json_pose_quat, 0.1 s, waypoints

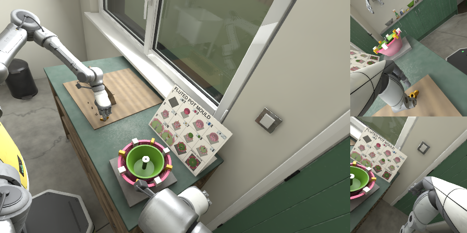R 449 -462 333, 0 0 -100, 100 0 0, 104, tips 9 -10 133, 25 112 135, 6 113 135, -11 113 131. L 502 215 50, 0 0 -100, -3 100 0, 18, tips 15 -27 135, 16 -74 136, 7 -47 77, -11 -43 71. Base. Camera 237 -513 867, 55 46 -70, 77 -60 22
{"right": {"position": [0.449, -0.462, 0.333], "rotation": [0.001, -0.707, -0.707, 0.001], "gripper": 0.104, "thumb": [0.009, -0.010, 0.133], "index": [0.025, 0.112, 0.135], "middle": [0.006, 0.113, 0.135], "ring": [-0.011, 0.113, 0.131]}, "left": {"position": [0.502, 0.215, 0.050], "rotation": [0.002, -0.013, 1.000, -0.002], "gripper": 0.018, "thumb": [0.015, -0.027, 0.135], "index": [0.016, -0.074, 0.136], "middle": [0.007, -0.047, 0.077], "ring": [-0.011, -0.043, 0.071]}, "base": [0.000, 0.000, 0.000]}

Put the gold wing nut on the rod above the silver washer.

{"right": {"middle": [0.007, 0.113, 0.135]}, "left": {"position": [0.510, 0.214, 0.055], "rotation": [0.001, -0.005, 1.000, 0.001], "thumb": [0.015, -0.027, 0.134], "middle": [0.007, -0.047, 0.079]}, "base": [0.001, 0.000, 0.000]}
